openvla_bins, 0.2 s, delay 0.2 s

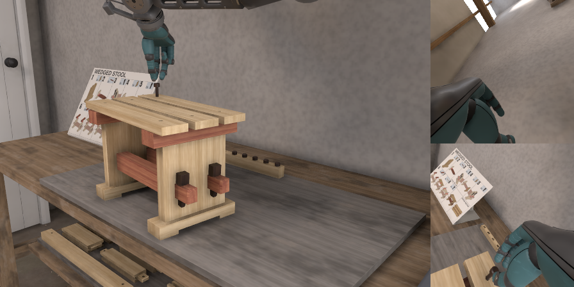R -150 -175 1038, -2 95 30, 26 -28 92, 14, tips 15 32 124, 24 61 125, 6 61 125, -10 40 66. L 84 -886 1071, 70 -19 69, -63 29 72, 22, tips 16 -21 124, 15 -72 125, 7 -43 74, -10 -40 66. Base. Camera 422, 0 -96 -27

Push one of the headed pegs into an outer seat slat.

128 128 128 128 128 128 2 128 130 128 128 124 128 128 126 128 128 128 128 128 128 128 128 128 128 58 128 128 128 128 128 128 128 128 128 128 128 128 128 128 128
